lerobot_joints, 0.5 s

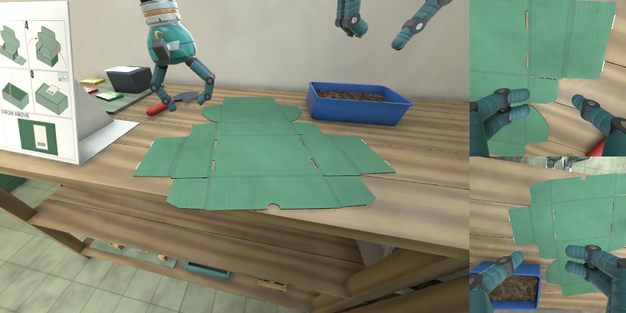R joints 94 58 -70 89 100 -91 -41, 510 -183 218, -1 6 -100, -4 100 6, 55, tips 0 -42 142, 12 30 131, -12 30 131. L joints 89 46 -80 75 96 -74 -39, 555 140 87, 0 -12 -99, -10 99 -12, 56, tips 0 42 142, 12 -30 131, -12 -30 131. Torso joints 477. Base. Head 4 40. Camera 193 6 239, 76 5 -65, 7 -100 0
{"right_j1.pos": 94.3, "right_j2.pos": 58.3, "right_j3.pos": -69.9, "right_j4.pos": 88.8, "right_j5.pos": 99.6, "right_j6.pos": -91.4, "right_j7.pos": -41.0, "right_grip.pos": 44, "right_thumb_x.pos": 0.0, "right_thumb_y.pos": -42.3, "right_thumb_z.pos": 141.6, "right_index_x.pos": 11.5, "right_index_y.pos": 29.7, "right_index_z.pos": 130.9, "right_middle_x.pos": -11.5, "right_middle_y.pos": 29.7, "right_middle_z.pos": 130.9, "left_j1.pos": 88.7, "left_j2.pos": 46.0, "left_j3.pos": -80.4, "left_j4.pos": 74.6, "left_j5.pos": 96.2, "left_j6.pos": -74.3, "left_j7.pos": -38.5, "left_grip.pos": 44, "left_thumb_x.pos": 0.0, "left_thumb_y.pos": 42.4, "left_thumb_z.pos": 142.4, "left_index_x.pos": 11.5, "left_index_y.pos": -30.3, "left_index_z.pos": 131.2, "left_middle_x.pos": -11.5, "left_middle_y.pos": -30.3, "left_middle_z.pos": 131.2, "t1.pos": 476.9, "forward.pos": 0.0, "left.pos": 0.0, "turn_left.pos": 0.0, "pan.pos": 4.1, "tilt.pos": 40.4}

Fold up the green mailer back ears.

{"right_j1.pos": 87.7, "right_j2.pos": 51.9, "right_j3.pos": -71.4, "right_j4.pos": 76.7, "right_j5.pos": 94.5, "right_j6.pos": -84.9, "right_j7.pos": -50.3, "right_grip.pos": 33, "right_thumb_x.pos": 0.0, "right_thumb_y.pos": -34.7, "right_thumb_z.pos": 134.4, "right_index_x.pos": 11.5, "right_index_y.pos": 27.8, "right_index_z.pos": 130.5, "right_middle_x.pos": -11.5, "right_middle_y.pos": 27.8, "right_middle_z.pos": 130.5, "left_j1.pos": 86.2, "left_j2.pos": 43.5, "left_j3.pos": -80.6, "left_j4.pos": 70.2, "left_j5.pos": 94.8, "left_j6.pos": -72.3, "left_j7.pos": -41.1, "left_grip.pos": 35, "left_thumb_x.pos": 0.0, "left_thumb_y.pos": 36.8, "left_thumb_z.pos": 135.6, "left_index_x.pos": 11.5, "left_index_y.pos": -28.3, "left_index_z.pos": 130.7, "left_middle_x.pos": -11.5, "left_middle_y.pos": -28.3, "left_middle_z.pos": 130.7, "t1.pos": 476.9, "forward.pos": -0.1, "left.pos": 0.2, "turn_left.pos": 0.0, "pan.pos": 4.1, "tilt.pos": 40.3}
